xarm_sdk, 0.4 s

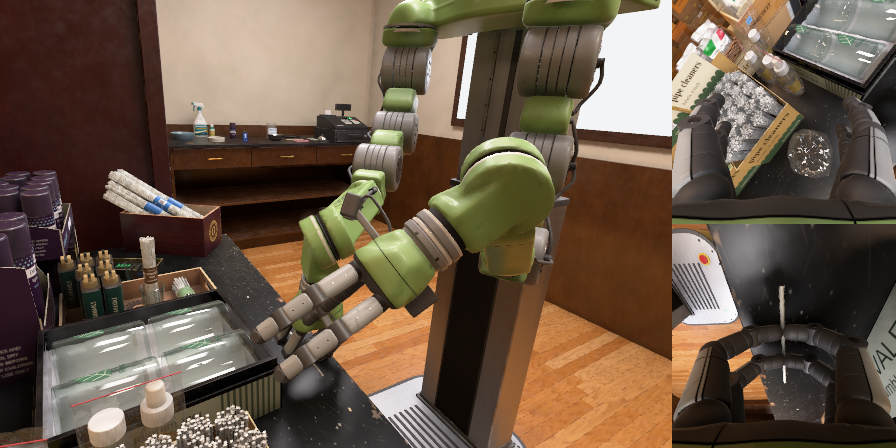R 493 99 2, 0 -22 -98, 100 -1 0, 0, tips 18 -8 130, 18 7 130, -18 6 131, -18 -6 131. L 609 317 208, 72 -28 -64, -64 -64 -43, 126, tips 18 74 147, 18 -74 147, -18 -74 147, -18 74 147. Camera 760 623 441, -49 -82 -31, -86 50 5
right.set_servo_cartesian([492.7, 99.4, 1.5, 179.8, 12.8, 89.3])
right.set_gripper_position(0)
right.move_thumb(18.3, -8.0, 129.8)
right.move_index(18.4, 7.1, 130.0)
right.move_middle(-18.4, 6.3, 130.9)
right.move_ring(-18.4, -6.4, 130.9)
left.set_servo_cartesian([609.4, 317.4, 208.1, -146.0, -39.4, -67.9])
left.set_gripper_position(850)
left.move_thumb(18.4, 74.0, 146.6)
left.move_index(18.4, -74.1, 146.5)
left.move_middle(-18.4, -74.1, 146.5)
left.move_ring(-18.4, 74.1, 146.5)

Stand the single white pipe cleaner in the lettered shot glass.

right.set_servo_cartesian([491.6, 97.9, 8.5, 180.0, 13.0, 89.3])
right.move_thumb(18.3, -6.1, 129.0)
right.move_index(18.4, 2.2, 127.9)
right.move_middle(-18.4, 0.5, 127.8)
right.move_ring(-18.4, -0.6, 127.8)
left.set_servo_cartesian([609.5, 317.4, 208.1, -146.0, -39.4, -67.9])
